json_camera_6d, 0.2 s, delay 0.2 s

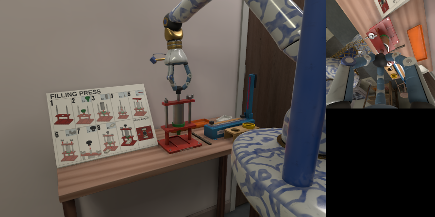R 60 -87 911, 9 98 16, 56 -18 81, 28, tips 0 -22 145, 18 10 145, -20 12 146. Base. Camera 1137, -3 -96 -27
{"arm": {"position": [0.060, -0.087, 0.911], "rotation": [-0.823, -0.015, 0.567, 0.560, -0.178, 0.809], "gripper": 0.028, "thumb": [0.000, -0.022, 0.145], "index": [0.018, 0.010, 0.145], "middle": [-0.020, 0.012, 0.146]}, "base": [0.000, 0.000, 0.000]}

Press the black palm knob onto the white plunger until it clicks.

{"arm": {"position": [0.060, -0.099, 0.907], "rotation": [-0.824, -0.016, 0.567, 0.560, -0.179, 0.809], "gripper": 0.013, "thumb": [0.000, 0.007, 0.129], "index": [-0.016, -0.008, 0.120], "middle": [0.016, -0.009, 0.119]}, "base": [0.000, 0.000, 0.000]}
